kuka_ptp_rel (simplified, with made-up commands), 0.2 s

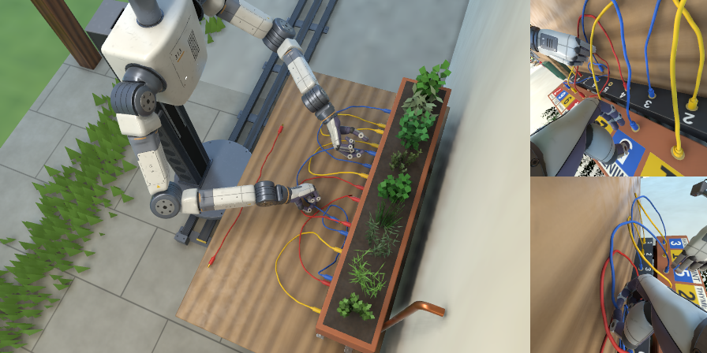R joints 14 33 -32 89 38 -28 -64, 606 -216 11, 69 -23 -69, 32 95 1, 0, tips 18 37 107, 20 52 108, 6 45 63, -10 43 56, -22 42 51. L joints 46 15 -60 81 16 -38 -79, 707 -18 168, 99 4 -16, 6 83 55, 27, tips 15 -26 124, 24 -68 125, 6 -68 125, -10 -40 66, -21 -39 59. Torso joints 780. Base. Camera 746 -736 1422, -23 37 -90, 94 32 -10

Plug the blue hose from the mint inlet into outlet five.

R: PTP_REL {A1 -3.05, A2 -0.40, A3 1.90, A4 3.87, A5 -3.98, A6 -1.48, A7 2.26}
R: SET_thumb({thumb_x -0.9, thumb_y -4.0, thumb_z 3.0})
R: SET_index({index_x -0.7, index_y 4.0, index_z 3.0})
R: SET_middle({middle_x 0.0, middle_y -0.1, middle_z -1.0})
L: PTP_REL {A1 0.04, A2 -0.05, A3 -0.03, A4 -0.16, A5 0.07, A6 0.08, A7 -0.04}
L: GRIP(26.7)
